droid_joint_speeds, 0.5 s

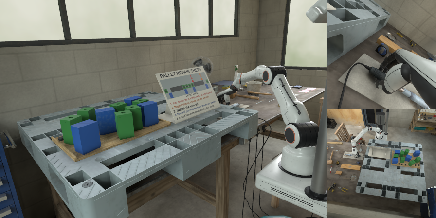R joints 37 41 65 19 60 -71, 725 -350 871, 0 10 -100, 100 5 1, 30, tips 22 43 176, 30 94 177, 6 94 178, -18 93 173, -39 95 155. Torso joints 373. Base. Camera -223 1093 1396, 72 -63 -28, -67 -74 -6

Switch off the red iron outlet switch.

[0.00, 0.00, 0.00, 0.00, 0.00, 0.00, 0.59, -0.002, -0.029, 0.000, 0.000, 0.016, 0.000, 0.000, 0.021, 0.000, 0.000, 0.022, -0.002, 0.000, 0.024, 0.000, 0.000, 0.000, 0.000, 0.000]
